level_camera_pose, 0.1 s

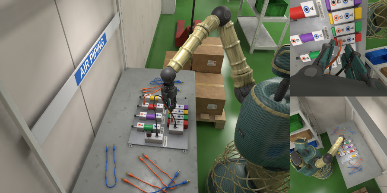R 117 912 988, 7 100 -4, 80 -8 -59, 30. Base. Camera 1078, -3 64 77, 100 4 0
R529728497507600496580492441030 B500500500

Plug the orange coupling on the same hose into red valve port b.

R528715497511599498584489446030
